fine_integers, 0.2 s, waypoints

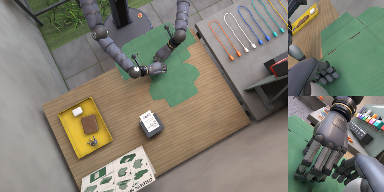R 656 -43 35, 6 37 -93, 15 91 38, 35, tips 15 23 124, 21 72 125, 4 73 125, -12 73 122, -27 75 109. L 584 10 17, 1 -1 -100, -10 99 -1, 65, tips 18 -6 124, 21 -86 125, 4 -86 125, -12 -88 122, -28 -90 109. Base. Camera 927 -303 1174, -14 7 -99, 48 88 0
65591,-4338,3474,2549,30394,5951,3468,1522,2277,12421,2115,7232,12525,400,7258,12484,-1243,7321,12175,-2749,7501,10902,58386,1023,1678,-1604,31324,-95,6481,1819,-602,12416,2109,-8564,12512,406,-8602,12471,-1242,-8780,12164,-2755,-8960,10909,0,0,0

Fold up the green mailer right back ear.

65841,-4235,2873,2568,30442,5973,3640,1512,2153,12450,2132,7242,12560,410,7301,12530,-1245,7314,12177,-2747,7505,10900,58393,1245,-127,-1572,31394,-330,6301,1516,-846,12392,2108,-8623,12509,406,-8651,12562,-1240,-8797,12164,-2755,-8955,10914,-4,0,3
